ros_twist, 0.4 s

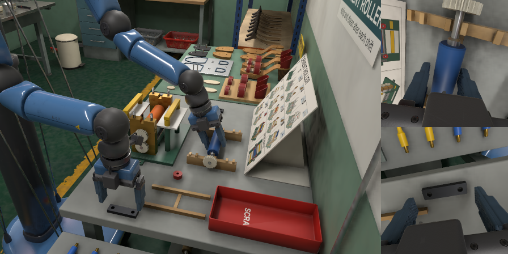R 459 -282 887, 0 0 -100, -100 0 0, 92. L 646 35 881, 40 -2 -91, -91 0 -40, 45. Base. Camera 745 -787 1467, -18 82 -54, 97 24 3

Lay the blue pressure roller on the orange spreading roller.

right_twist: {linear: {x: 0.000, y: 0.000, z: 0.000}, angular: {x: 0.00, y: 0.00, z: 0.00}}
right_gripper: {position: 0.092}
left_twist: {linear: {x: -0.001, y: -0.001, z: -0.001}, angular: {x: 0.00, y: 0.00, z: -0.02}}
left_gripper: {position: 0.024}
cmd_vel: {linear: {x: 0.000, y: 0.000}, angular: {z: 0.000}}
